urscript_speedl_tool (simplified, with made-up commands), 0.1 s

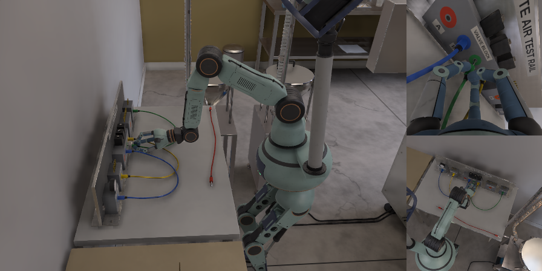R -282 949 1310, -97 22 -8, -18 -49 86, 8, tips 0 -16 146, -5 -2 129, -12 9 146. Base. Camera 1856, 1 57 82, 100 -2 0

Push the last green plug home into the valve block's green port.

speedl(in_tool([0.000, 0.000, 0.000, 0.00, 0.00, 0.00]), a=5)
rq_move(181)
set_thumb([0.000, -0.014, -0.007])
set_index([0.057, 0.027, 0.012])
set_middle([-0.021, 0.005, 0.002])
set_base([0.000, 0.000, 0.00])
